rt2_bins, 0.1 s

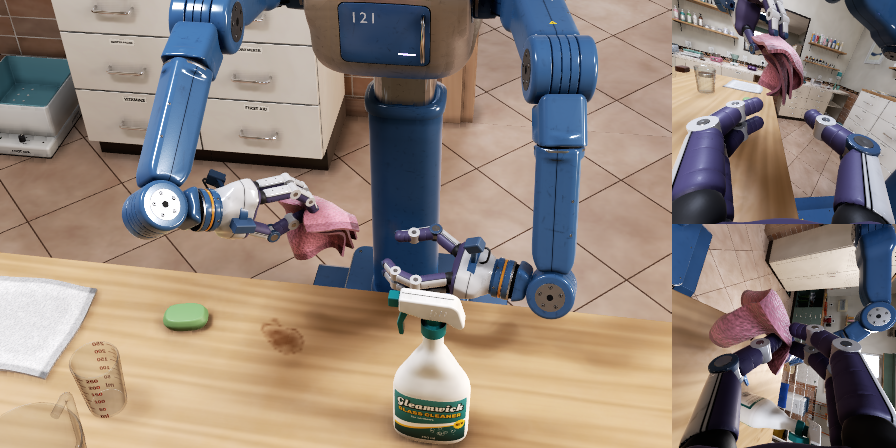R 566 -62 226, -58 71 -40, -20 35 92, 6, tips 0 -11 144, 12 13 146, -12 11 145. L 548 77 139, -15 -99 5, -97 16 19, 45, tips 0 31 145, 12 -31 147, -12 -31 147. Camera 1586 227 1113, -73 -17 -66, -19 98 -5

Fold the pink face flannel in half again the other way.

0 128 128 128 128 128 128 254 128 128 128 128 128 128 128 128 128 127 125 128 123 131 128 183 128 128 128 128 128 128 128 128 128
